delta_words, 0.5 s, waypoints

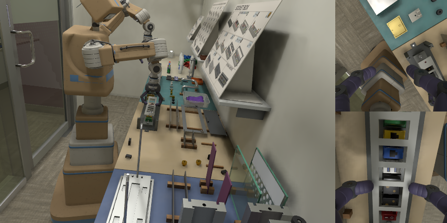R -36 546 1307, 0 100 -1, -100 0 1, 47, tips 0 -32 132, 0 32 132. L -110 344 1586, 0 100 0, 86 0 -51, 45, tips 0 31 146, 0 -31 146. Base. Camera 627, 5 40 91, 99 -12 0

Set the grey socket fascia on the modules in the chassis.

R left 2 down 27 away 9 tipaway 0 close 15t500517492i500475489 L right 0 tipaway 0 close 1t500500500i500500500 B500500500
